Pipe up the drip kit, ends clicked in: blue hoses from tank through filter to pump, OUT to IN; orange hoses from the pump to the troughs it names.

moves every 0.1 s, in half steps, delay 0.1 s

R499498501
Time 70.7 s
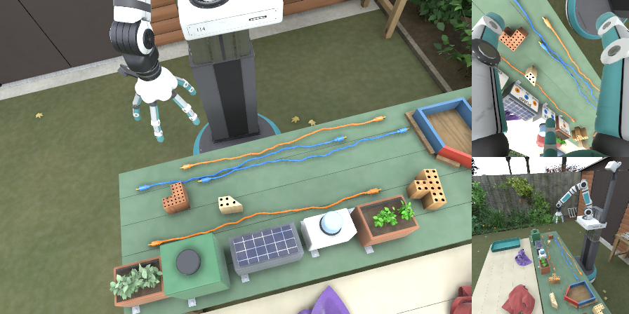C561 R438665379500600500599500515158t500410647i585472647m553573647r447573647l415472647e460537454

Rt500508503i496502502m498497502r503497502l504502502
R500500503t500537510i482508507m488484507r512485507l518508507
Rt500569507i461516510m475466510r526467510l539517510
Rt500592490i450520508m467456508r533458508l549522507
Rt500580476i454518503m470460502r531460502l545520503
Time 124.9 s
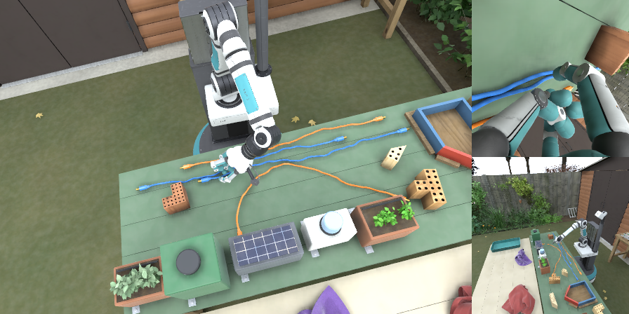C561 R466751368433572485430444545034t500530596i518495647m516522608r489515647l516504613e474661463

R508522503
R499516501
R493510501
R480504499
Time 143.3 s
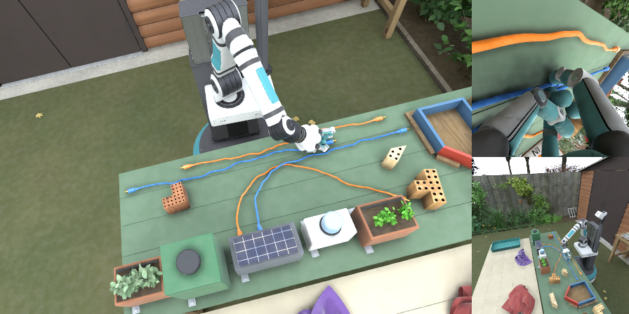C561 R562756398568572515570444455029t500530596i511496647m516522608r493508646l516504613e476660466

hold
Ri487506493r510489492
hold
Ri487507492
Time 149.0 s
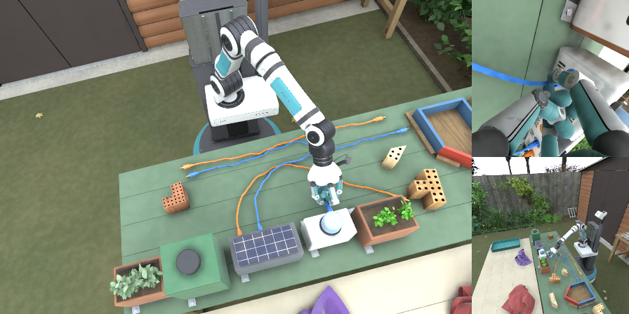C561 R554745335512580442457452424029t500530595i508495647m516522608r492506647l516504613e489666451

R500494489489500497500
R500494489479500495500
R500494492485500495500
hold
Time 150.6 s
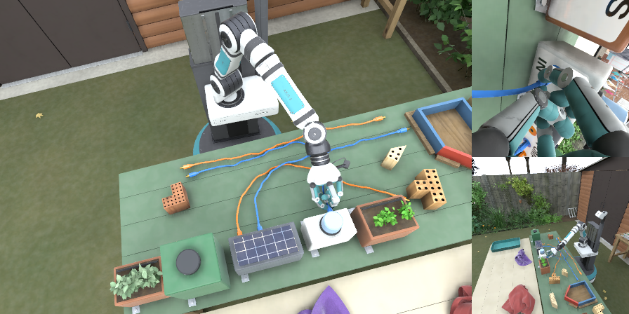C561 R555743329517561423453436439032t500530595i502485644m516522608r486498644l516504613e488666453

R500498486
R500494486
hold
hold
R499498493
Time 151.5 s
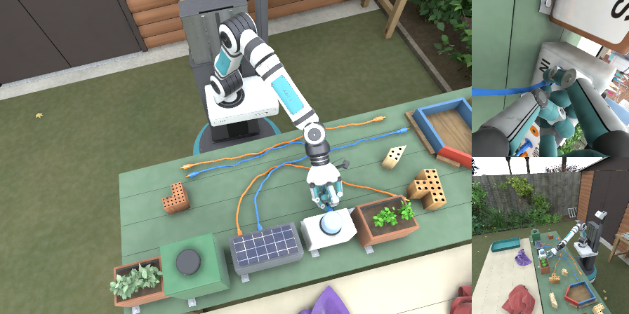C561 R555744331517562424453437438029t500530595i507490647m516522608r490503646l516504613e488665453

R495500513i487509491r511490491
R495498510503500500500i485507490r510488490
Ri484506490r509487490
hold
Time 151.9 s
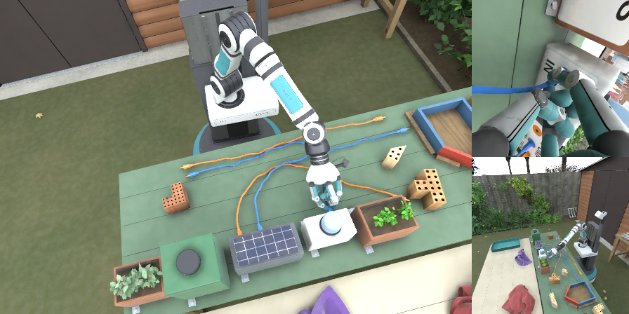C561 R555745332516564425454438437028t500530596i509494648m516522608r493506647l516504613e488665454

hold
Ri509497501r495508501
hold
Rr495508501
Ri509498500r495508500
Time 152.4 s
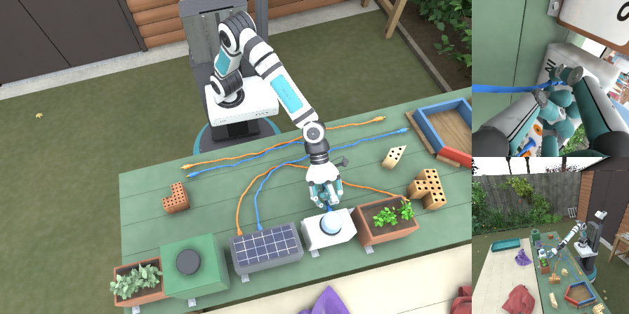C561 R555745333516564425454438437033t500530595i516492648m516522608r489512647l516504613e487665455

Ri510499500r495508500
Ri510499499r495509499
hold
hold
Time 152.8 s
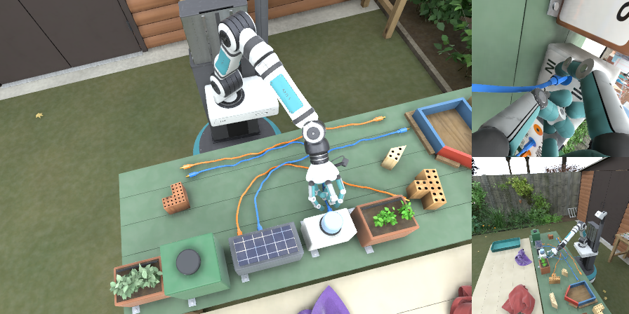C561 R555745333516564425454438437039t500530596i526491647m516522608r484521646l516504613e487665455

Ri501500499
hold
hold
R490470515
R478444532500504500500
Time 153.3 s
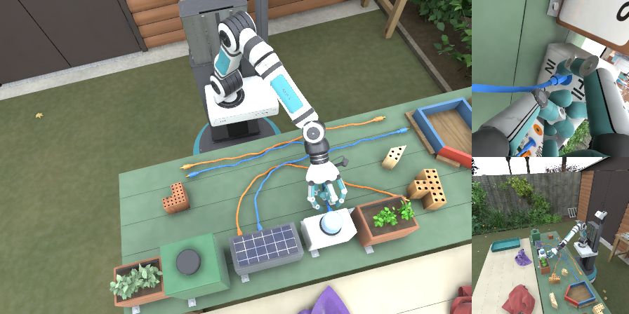C561 R554743334516564425454438437041t500530595i527491646m516522608r483522646l516504613e486664456

R452440542500518500500
R425458543500530500500
R408476540500536500500
R400492536500538500500
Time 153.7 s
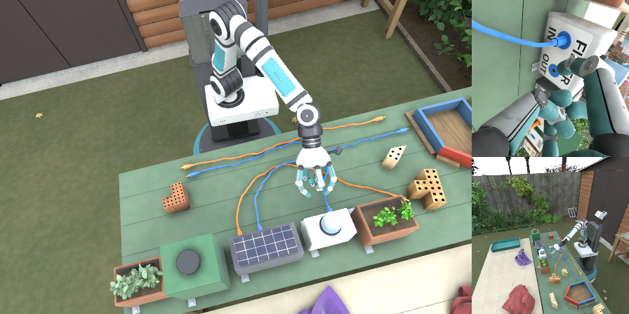C561 R539733343502564423442438447041t500530596i527491646m516522608r483523646l516504613e478660467

R399500532500538500500
R397500531500538500500
R396500532501538501500
R396500532501538501500
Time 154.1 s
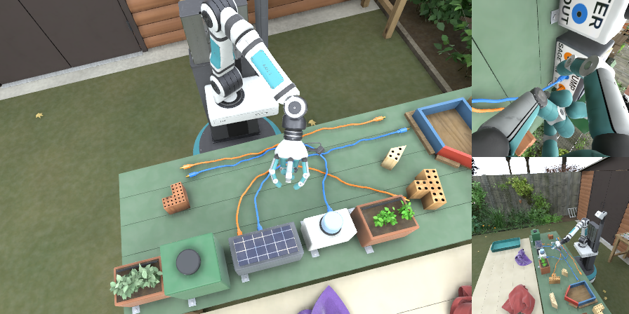C561 R520733349484564425431438462041t500530596i527491646m516522608r483523646l516504613e473659473

R399502532500538500500
R399502532500538500500
R397500531501538501500
R397500531501538501500
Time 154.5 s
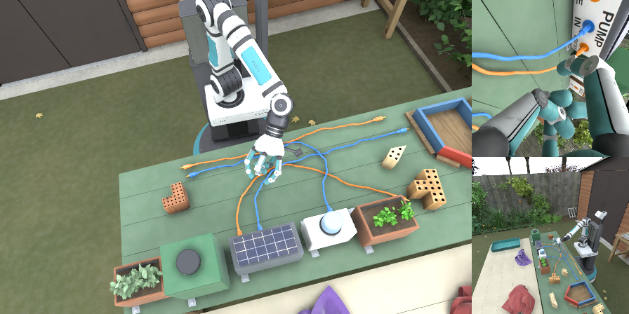C561 R494734357462564434423438485041t500530596i527491646m516522608r483523646l516504613e468659480

R397502531501538501500
R397502531500538500500
R397502531499538501500
R397500531500538503500
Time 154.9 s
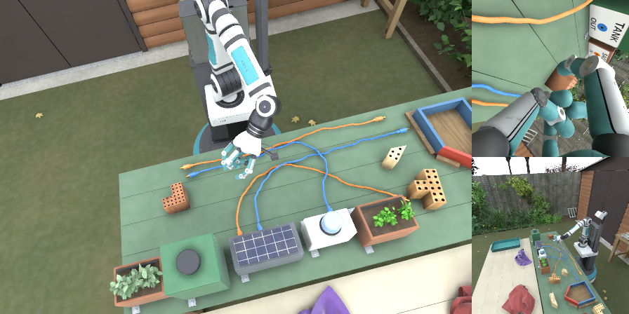C561 R475734364447565445421439504041t500530596i527491646m516522608r483523646l516504613e466659484

R397500531501538501500
R396504529500538500500
R399514529500538500500
R409526525500536500500
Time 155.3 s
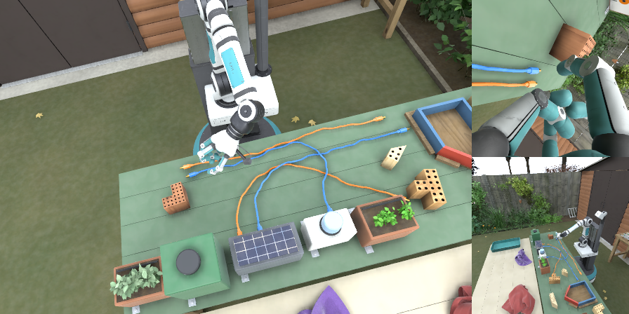C561 R449736372432564465427438529041t500530595i527491646m516522608r483523646l516504613e467659486

R437542518501528501500
R467552509501520501500
R487536504500512500500
hold
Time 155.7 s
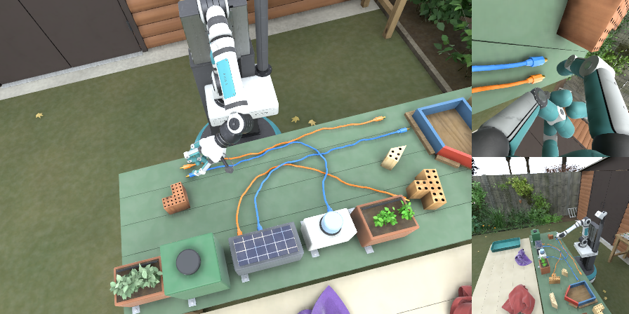C561 R440744375427564476432438539041t500530596i527491646m516522608r483523646l516504613e468659480

hold
hold
R501524499503500489500
R504548496506500480500
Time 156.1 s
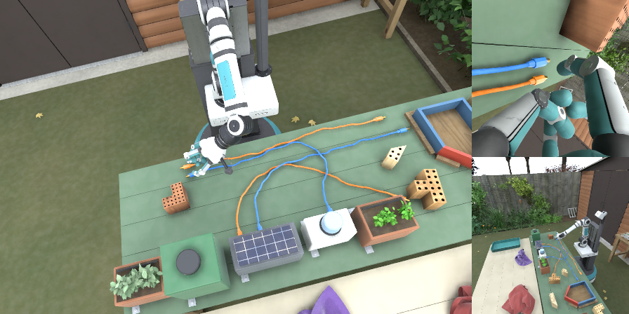C561 R440745375428565477432439540041t500530595i527491646m516522608r483523646l516504613e468659479

R503546497505500485500
R500532500
R499522501
R500514500
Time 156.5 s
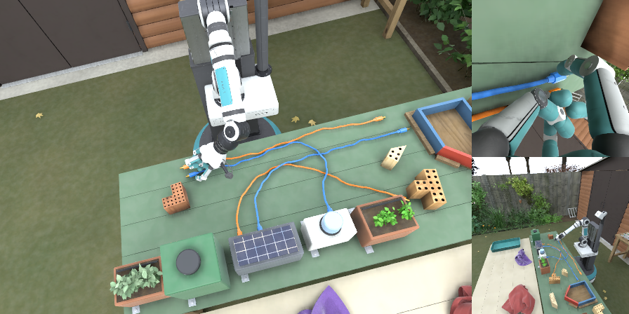C561 R441755374434572479427444538041t500530596i527491646m516522608r483523646l516504613e469659475

hold
R499500501
hold
hold
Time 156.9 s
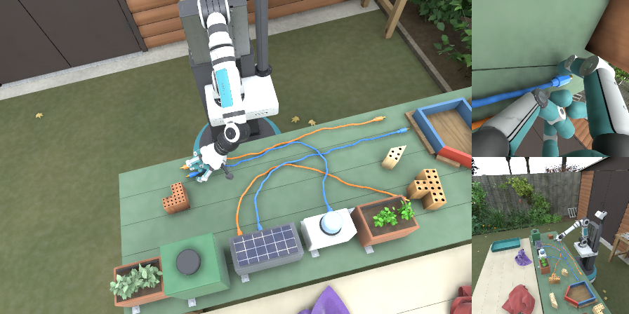C561 R441756374434572479426444538041t500530595i527491646m516522608r483523646l516504613e469659474

hold
Ri491503501r506493501
hold
Ri491503501r506493501
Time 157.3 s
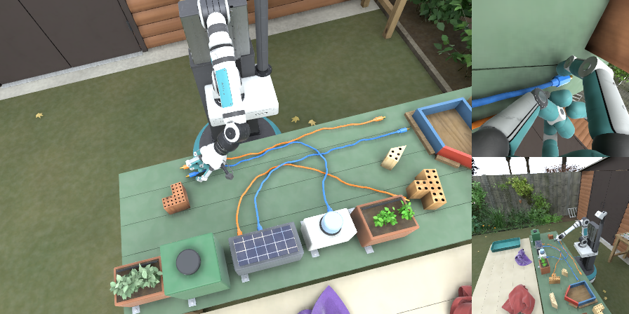C561 R441756374434572479426444538038t500530596i522492648m516522608r486519648l516504613e469659474

Ri490504499r506492499
Ri489504498r507491498
Ri488504497r507490497
Ri488504496r508490496
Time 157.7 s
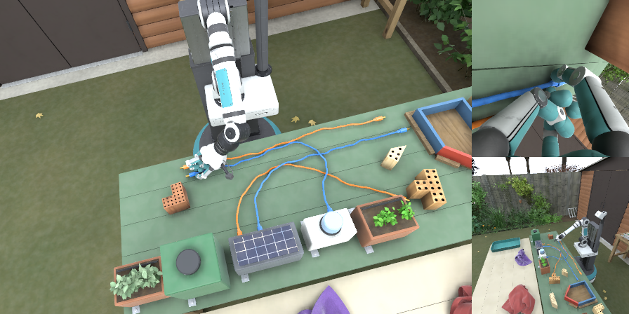C561 R441756374434572479426444538031t500530596i513496647m516522608r492511647l516504613e469659474

Ri487504494r508489494
Ri486504493r509487492
hold
hold
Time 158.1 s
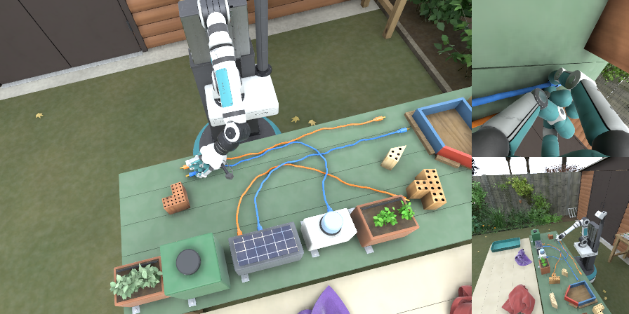C561 R441756374434572479427444538029t500530596i510496647m516522608r493508647l516504613e469659475

hold
R499484501500498500500
R499462501500494500500
R499446501501484499500
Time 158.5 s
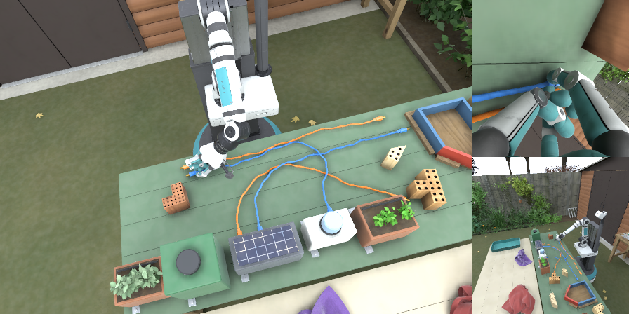C561 R441753374434572478426444537029t500530596i508494647m516522608r492506647l516504613e469659476

R497440500501470499500
R497438494500464500500
R499442490500466500500
R499464493500480500500
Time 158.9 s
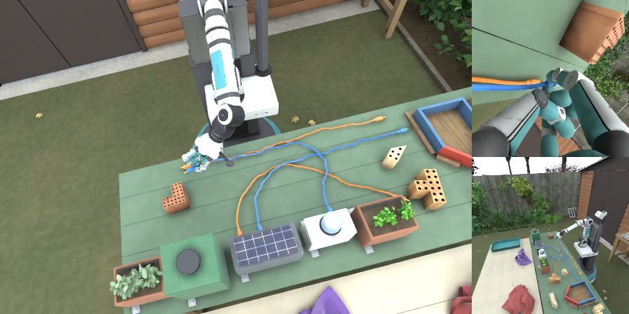C561 R441739373442572463419444517029t500530595i508494647m516522608r492506647l516504613e467660491

hold
hold
hold
hold
hold
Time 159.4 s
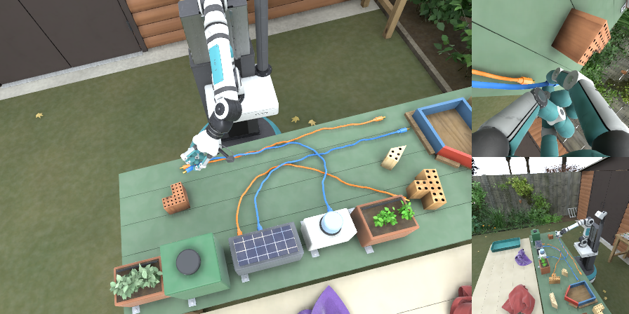C561 R441738372443572461419444515029t500530596i508494647m516522608r492506647l516504613e467660493

R501480483499484499500
R503464462500468497500
R503468451501462499500
R503482445500462500500
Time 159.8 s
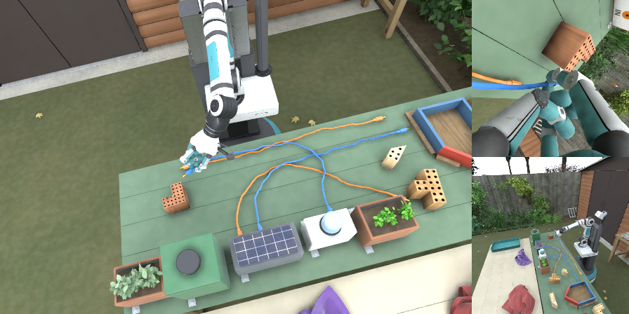C561 R442732365452573451417445499029t500530595i508494647m516522608r492506647l516504613e467660494

R503492442500464500500
R500494439500464500500
R498496439501462499500
R496498440501462499500
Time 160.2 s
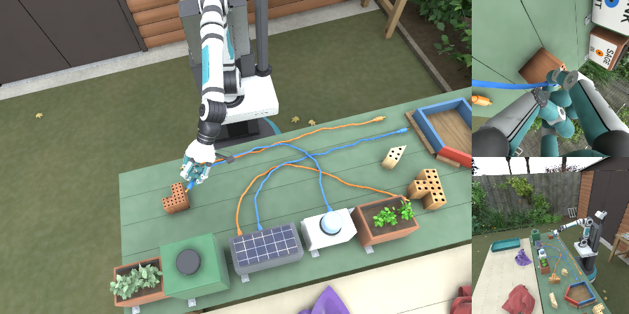C561 R443731352467574441420445476029t500530596i508494647m516522608r492506647l516504613e469659487

R495498442499462499500
R493500440500464500500
R491502440500464500500
R491504440500462500500
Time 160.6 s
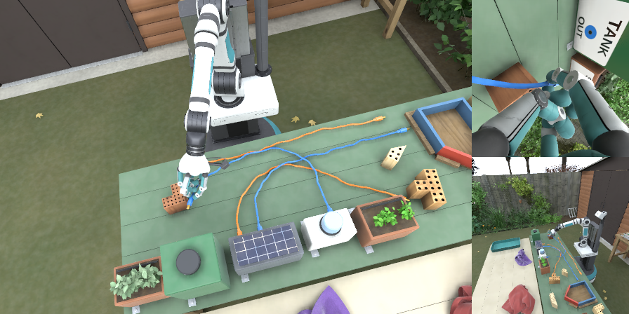C561 R443731340483574435428446457029t500530595i508494647m516522608r492506647l516504613e468659479

R491502440500462500500
R495506439500462500500
R499512441500462500500
R502514443500464500500
